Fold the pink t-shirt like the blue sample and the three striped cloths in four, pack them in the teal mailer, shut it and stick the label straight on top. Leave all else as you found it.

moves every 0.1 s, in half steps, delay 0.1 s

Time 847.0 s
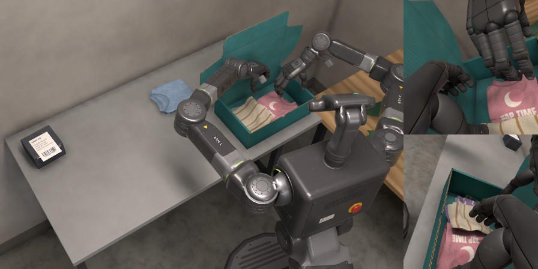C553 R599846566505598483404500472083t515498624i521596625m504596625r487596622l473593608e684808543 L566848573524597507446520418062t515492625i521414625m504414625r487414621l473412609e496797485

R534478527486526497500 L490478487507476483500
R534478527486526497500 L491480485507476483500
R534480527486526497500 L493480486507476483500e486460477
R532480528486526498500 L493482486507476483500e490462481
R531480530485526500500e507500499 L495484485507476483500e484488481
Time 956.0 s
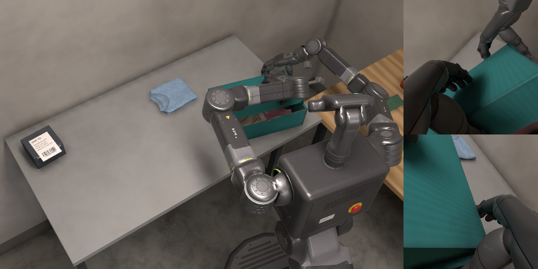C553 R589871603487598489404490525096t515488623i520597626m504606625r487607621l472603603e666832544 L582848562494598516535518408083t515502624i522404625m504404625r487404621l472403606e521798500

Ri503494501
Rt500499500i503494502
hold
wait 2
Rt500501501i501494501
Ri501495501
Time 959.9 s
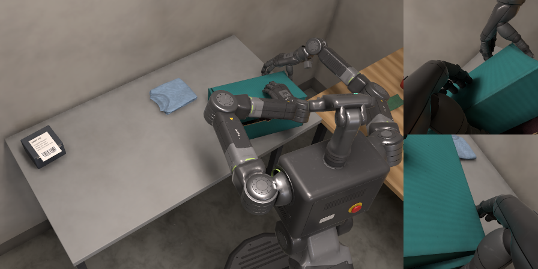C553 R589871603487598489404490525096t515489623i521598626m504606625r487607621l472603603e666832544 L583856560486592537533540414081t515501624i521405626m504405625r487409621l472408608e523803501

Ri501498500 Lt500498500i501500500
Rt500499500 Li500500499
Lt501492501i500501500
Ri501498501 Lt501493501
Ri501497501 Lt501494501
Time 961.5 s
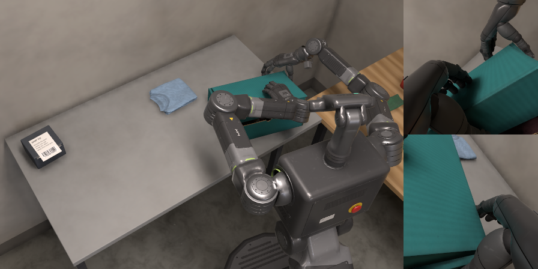C553 R589871602487598489404490525096t515488623i521598626m504606625r487607621l472603603e666832544 L583856560486592537533540414081t515501625i520405625m504405625r487409621l472408608e523803501

hold
Ri501499500 Lt500497500i501500500
Lt500496501
Lt500496501
Ri501497501
hold
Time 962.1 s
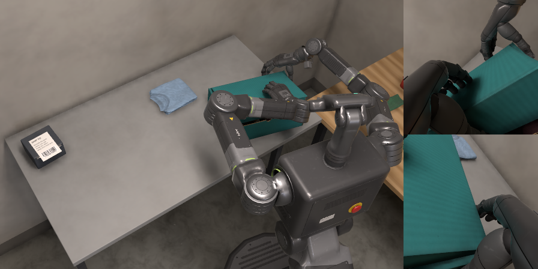C553 R589871602487598489404490525096t515488623i521598626m504606625r487607621l472603603e666832544 L583856560486592537533540414083t515503624i521405625m504405625r487409621l472408608e523803501

Lt500496500
Lt500497500
hold
Li499500500
Lt500496501
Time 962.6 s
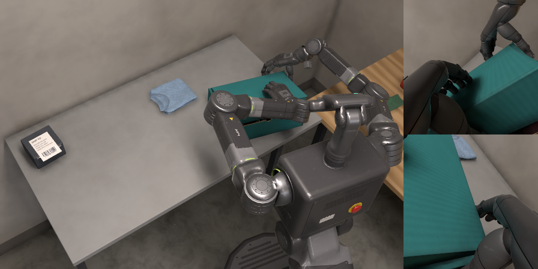C553 R589871602487598489404490525096t515488623i521597626m504606625r487607621l472603603e666832544 L583856560486592537533540414085t515505624i521405625m504405625r487409621l472408608e523803501

Lm500500501
hold
Li501500500
hold
Lt500496501
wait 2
Lt500494501m500501499
Lt501493501i500501500r500500501
hold
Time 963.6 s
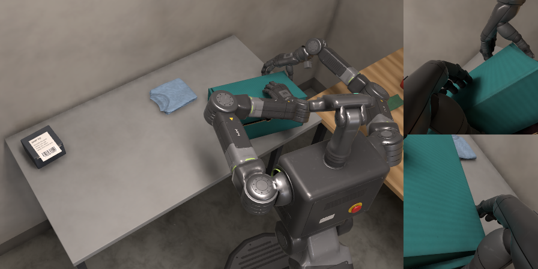C553 R589871602487598489404490525096t515488623i521597626m504606625r487607621l472603603e666832544 L583856560486592537533539414085t515505624i521405625m504405625r487409622l472408608e523803501

hold
Lt500495501r500499500
Lm500500501
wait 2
Lt500496501i500500501
L498500499498502499500
L499500497496502498500
L499500497494502498500t500490501i500502500
L501502498491502496500t500487501i500503500
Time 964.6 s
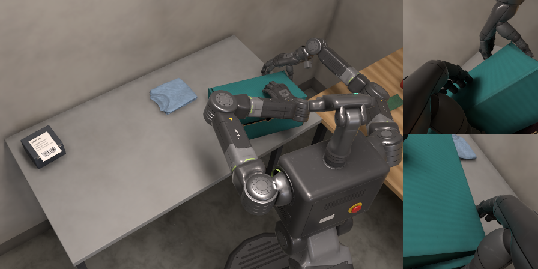C553 R589871602487598489404490525096t515488623i521597626m504606625r487607621l472603603e666832544 L583856560487593535533537413086t515504624i521404626m504403626r487407622l472408608e523803501

L501502498489502495500
L502504496487502495500t500491501i500504501m500503500r501501500
L502506494485502494500m500504500
L502506494485500494500
L503504493485500494500t500494501r500501500
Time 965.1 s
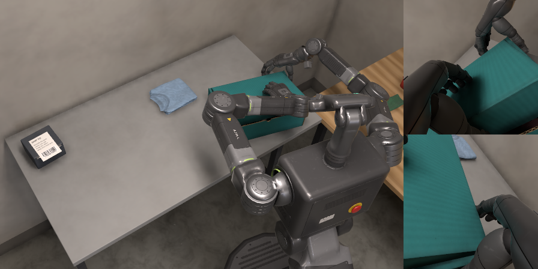C553 R589871602487598489404490525096t515488623i521597626m504606625r487607621l472603603e666832544 L583857559490596527533528410083t515501624i521404626m504403625r488408622l472408608e522803501

L503506493485500494500t500495501i500503500m500504500
L504506491483502493500t500495501e496498498
L503506493483502493500t500491501i500505501
Ri501499500 L502504494485500494500t500489501i500506501m500507501r500501500
L500504496485500494500t500487501i500507501
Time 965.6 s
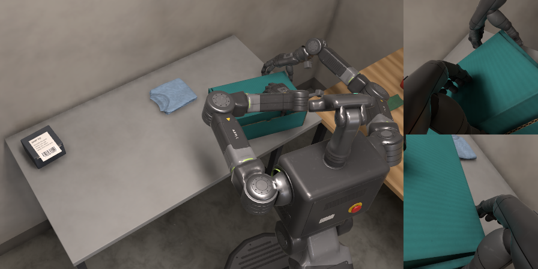C553 R589871602487598489404490524096t515488623i521597626m504606625r487607621l472603603e666832544 L584858558494598516534518408086t515503624i521403625m503400625r488408622l472408608e521802501

L500506496486500492500t500486501r500502500
Ri501498501 L500506496484502491500t500486501i500508501m501509501
L499508497483502493500t500485501r500502500
L501508498483500493500
L501508498481500492500
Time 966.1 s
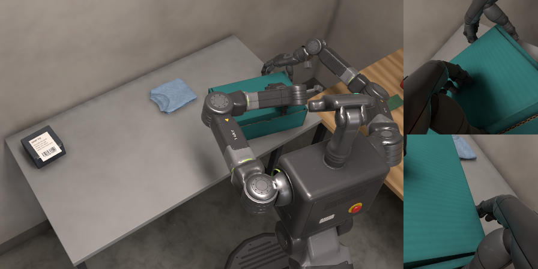C553 R589871602487598489404490525096t515488623i521598626m504606625r487607621l472603603e666832544 L584858557498600506534507406085t515502625i521405626m503399625r488411622l472408608e521803500

Ri500498500 L501510498481500492500t500485501
L498510499481500492500t501484501
Ri501499500 L498512499481500492500i500507501r500499500
L498512499481500492500
L500506500485500494500t500491500m500504500r500496500l500498499
